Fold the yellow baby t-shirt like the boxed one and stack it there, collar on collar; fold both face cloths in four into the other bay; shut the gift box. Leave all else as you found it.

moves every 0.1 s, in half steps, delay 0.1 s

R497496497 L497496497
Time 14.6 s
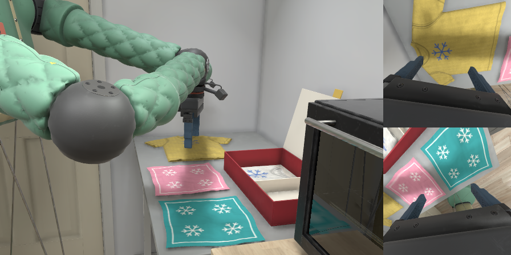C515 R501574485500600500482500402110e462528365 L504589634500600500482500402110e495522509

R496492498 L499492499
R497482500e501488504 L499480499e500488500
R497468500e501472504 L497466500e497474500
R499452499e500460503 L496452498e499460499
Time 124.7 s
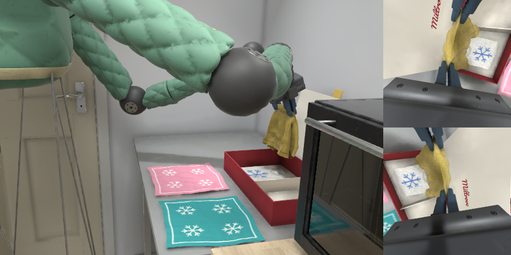C515 R586563529536588531588457520006e518517395 L581563554546587484412543481006e440563588

hold
hold
hold
hold
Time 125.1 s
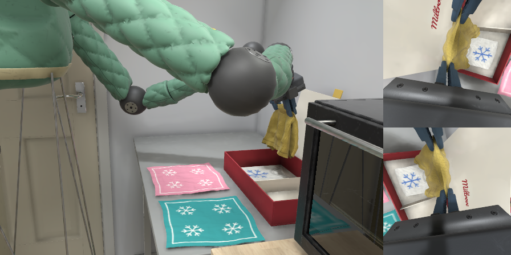C515 R586563529536588531588457520006e518517395 L581563554546587484412543481006e440563588

R503502503502502496500 L504500502500500496500
R510506506500502494500 L510504502501500492500
R516510509501500492500 L516508504502500490500
R520512508502500490500 L521512507502500490500
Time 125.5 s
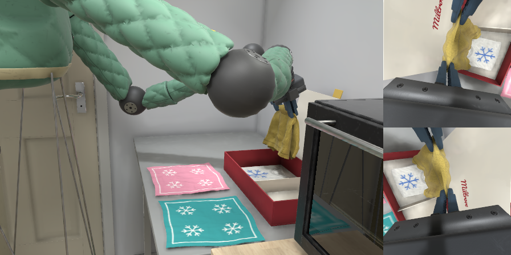C515 R588565530540586532587453519006e518518396 L583565554550585485414547481006e440564588

R523516507503500488500 L523516507502500490500
R523518507503500488500 L523518507503500488500
R519520506502500490500e502508520 L519518506502500490500
R515518506501500492500 L515520506501500492500
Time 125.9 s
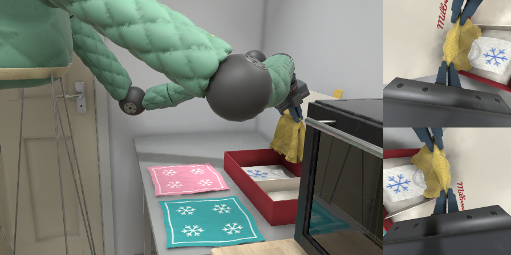C515 R593570532546583533583447518006e517520397 L588569556555582486417553482006e440564588

R513520505500500494500 L512522507501500492500
R511526505502500494500 L510526506500500494500
R509530504502500494500 L509530504500500494500e504500484
R507534503500500494500 L507534503e504502484
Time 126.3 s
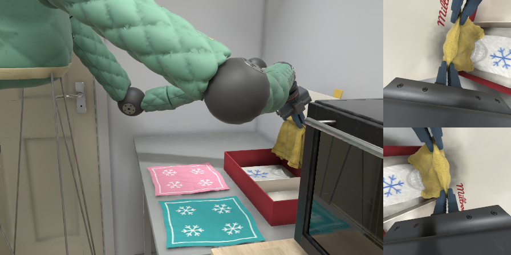C515 R597576532549580534581443517006e516523399 L591575557559580486420557482006e438565587

R505534504 L506534502500500496500
R503530503502500496500 L503530503502500496500
R503522503 L501522503502500496500
R501514503 L501512503
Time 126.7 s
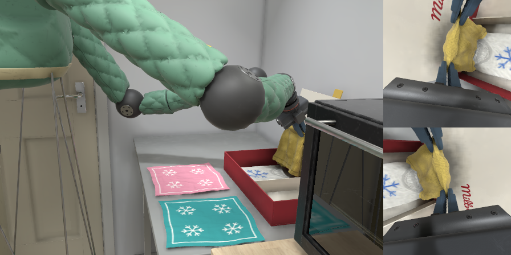C515 R598583533551579535579441517006e515526400 L593583557561578487421559483006e437566586

R499504502499502497500 L499504502
hold
hold
hold
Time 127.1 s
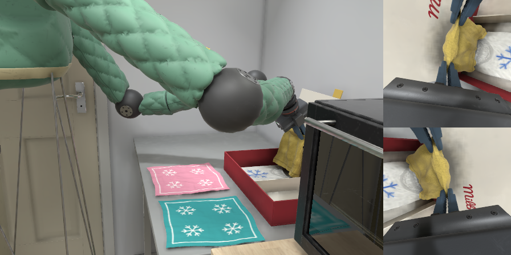C515 R598584533552579534579441516006e515527401 L593584557561578487421559483006e437566586

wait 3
R496500500 L497500503
R493506501 L493506501
R489510500499500502500 L491510501
R487510499 L490510498
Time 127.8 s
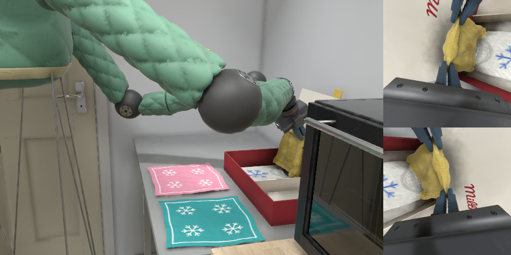C515 R598585533551579534579441517006e514527401 L592585557561578487421559483006e436567586

R487510499 L487510499499500502500
R486510498499498502500 L486510498
R484508498 L482508497499500502500
R480504496501500503500 L477506497498500504500
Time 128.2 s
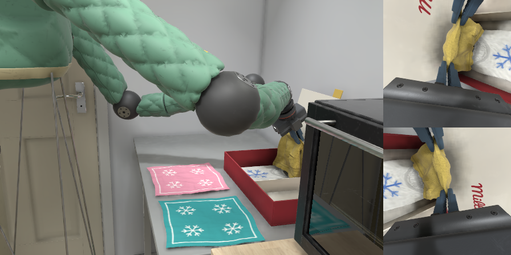C515 R595588532550580534580443517006e513528400 L590588556560579487420558483006e434568586

R475504498500500504500 L476504496498500504500
R471502497498500504500 L471504497498500504500
R467504497498500504500 L469502496498500504500
R466504494498500506500 L467504495500500504500
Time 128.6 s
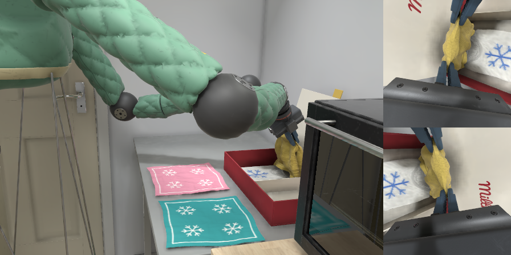C515 R590590531548581533582445517006e512529398 L584589555557581486418555482006e430570586

R467504495498500506500 L467506495500500506500
R469504496500500506500 L467506495498500506500e494504493
R469506496500500506500 L469506496498502506500e495504491
R470508494498500506500 L470508494498502506500
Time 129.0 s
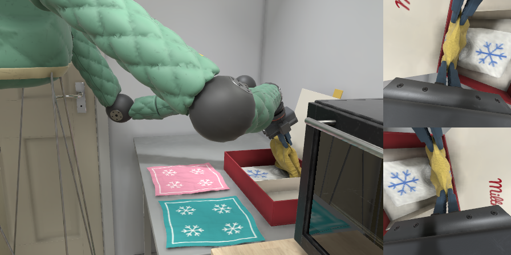C515 R583591530544584533584449518006e511530396 L578591554554583485416551482006e426572586

R470512494498500506500 L470512494500500506500
R470514494500500506500 L470514494500500506500
R470516494499500508500 L470514494499500508500
R470514494497500507500 L472514495497500507500
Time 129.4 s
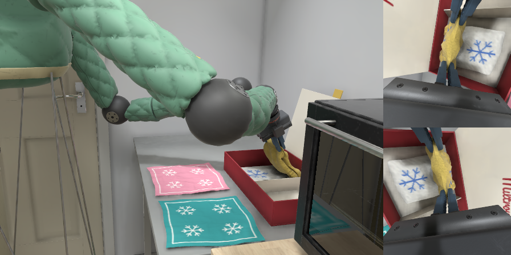C515 R577595528539586532587454518006e509531394 L572595552550585484414547482006e423573586

R471514497497500507500 L472516495497500507500
R471516497500500506500 L472518495500500506500
R471518497500500506500 L472518495500500506500
R470520494497500507500 L472518495499500508500
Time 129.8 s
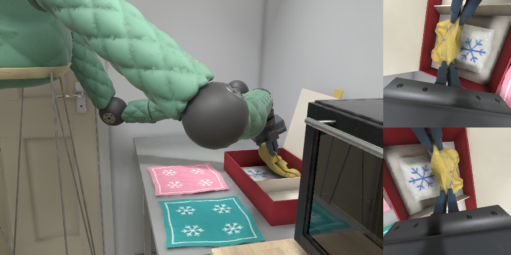C515 R572599527535588531589458519006e507533393 L566599551545588483411542481006e420575586

R472520495497500507500e501504507 L471520497497500507500
R471522497499500508500e500504506 L471522497497500507500
R471522497499500508500 L469524496499500508500
R474522496498500506500 L474520496500500506500
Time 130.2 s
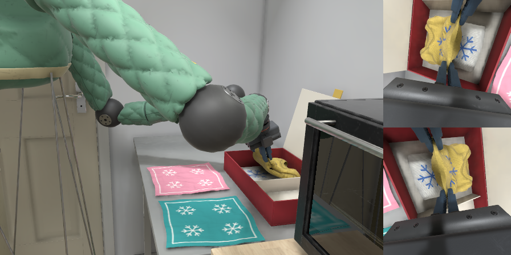C515 R565605526529591529591464519006e506534392 L560605550540590482409536480006e416576586

R474522496498500506500 L474522496498500506500
R474520496500500506500 L474522496498500506500
R476518496500500506500 L476520496500500506500
R476520496498500506500 L477520497500500506500
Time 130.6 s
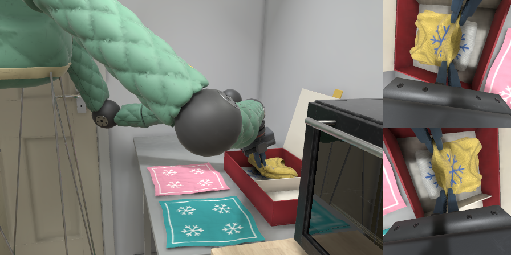C515 R561609525526592529593468519006e504535392 L556609549536591481408533480006e413578585

R476520496498500506500 L477520497498500506500
R477520497500500506500 L476520496498500506500e498504488
R479518498500500506500 L477516497500500506500
R479516498498500506500 L480516496500500506500
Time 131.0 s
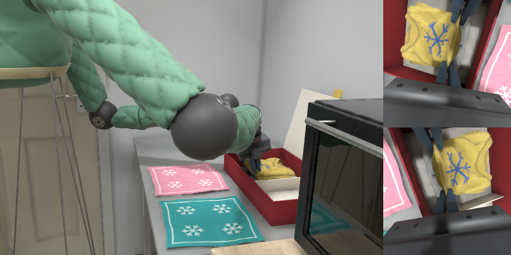C515 R556614524522594528594472520006e503537392 L551614548532593481406528480006e410579584

R483512499498500504500 L486512498
R487508499 L487508499499500502500
R492502499499500502500 L493502501499500502500
hold
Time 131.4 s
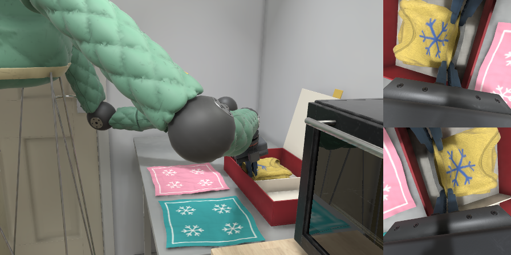C515 R554616523520594528594474520006e502538392 L549616547530593480406526479006e409579584

hold
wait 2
R497496501500500500514 L497498501500500500514
L496496500
hold
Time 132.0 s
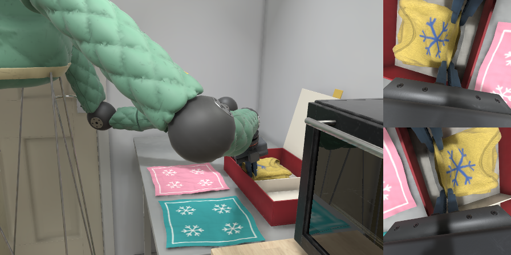C515 R555616523520594528595474520006e502538392 L549616547530593480406526479012e409579584

hold
hold
R497496501 L497496501
R495494502 L497494501
R491490501 L494492500
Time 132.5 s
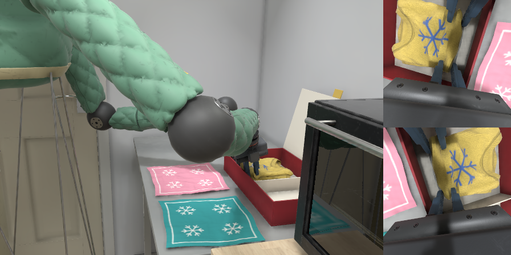C515 R554616523520594527595474520020e502538391 L549616547530593480406526479020e409579584

R489490500 L489490500
R488488497499500502500 L486488498499500502500
R487484499 L487484499498500504500
R489478500498500504500 L489478500498500504500
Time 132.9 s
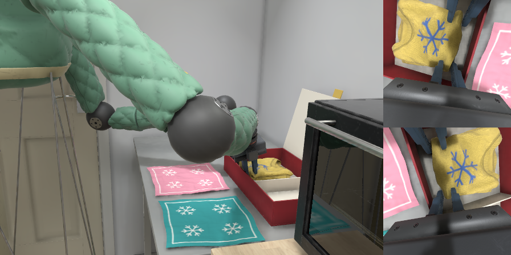C515 R553614523519594527595475520020e502537390 L547614547529593480405525479020e408579585

R491474501 L493474501498500504500
R496468500498500506500 L494468500498500504500
R494464498500500506500 L494464500498500504500
R490458494500500504500 L488460504500500506500
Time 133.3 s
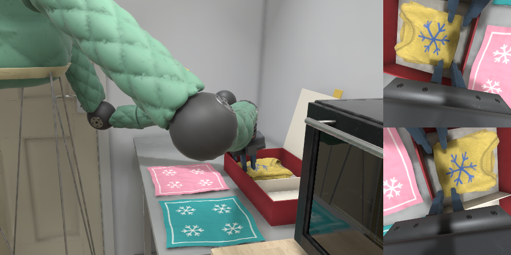C515 R551608523515595526596479520020e504535390 L546608547526594479405522479020e410579586

R483456489498500504500 L478456506500500506500
R474452485498500506500 L469452507498500506500e503498503
R466450483500498506500 L461452505498500506500e497500503
R463450480500500506500 L457450504e495500507
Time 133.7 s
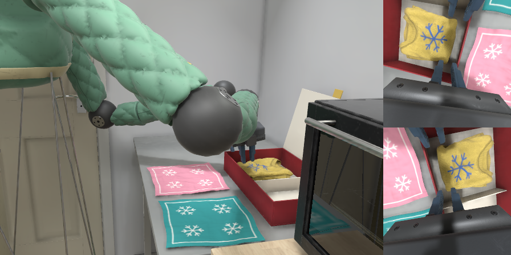C515 R547600520512596526596482520020e504532385 L541600548523595478404518479020e408579587

R463454480498500504500 L457454504500502504500e496500509
R462458482498500504500 L458458506
R468466484498500504500 L465466507498500504500
R482480492 L479480504
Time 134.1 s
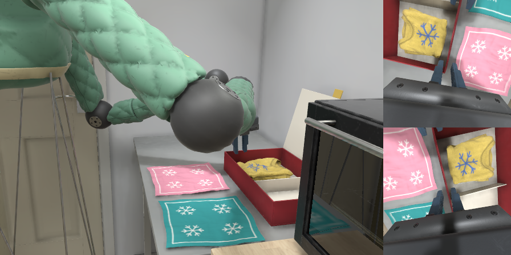C515 R540591515509596525597485520020e504529379 L533590549520595478403516479020e405579589

L493492501499500502500
hold
hold
hold
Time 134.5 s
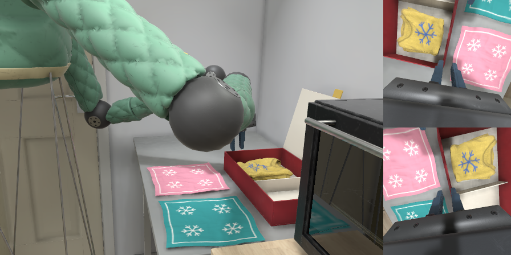C515 R539589515509596525597486520020e504528379 L532589549519596478403514479020e405579590

R496496500500498500512 L493498501500500500512
R495498502498494499500 L484500502499494502500
R493498506498490499500 L474500500500488504500
R491500507496486498500 L463502500502482505500
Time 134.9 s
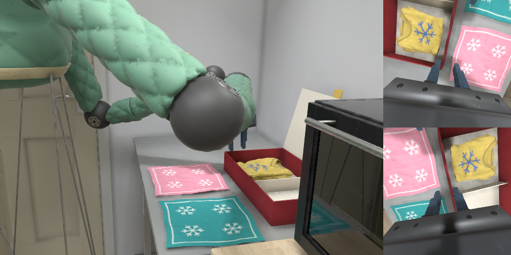C515 R539589515508597525596486523032e504528379 L530590549519596478404513476032e403580589

R490502509496482500500 L455504499501480507500
R487502510494478500500 L449506498501476509500
R486502512494476500500e519490523 L444508498501472509500e465514470
R486504514494474500500 L439510496501470509500e459516463
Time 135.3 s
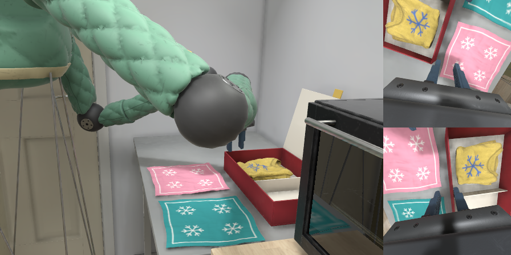C515 R537590517505597522592487537032e507527382 L520591548517597482408508461032e395583585

R486506514494472500500 L436510497502468512500e461516464
R486508514493470497500 L436510497502466512500e463514465
R486508514493470497500 L437512495502466512500e462512462
R487506516492468499500 L436514493501464513500
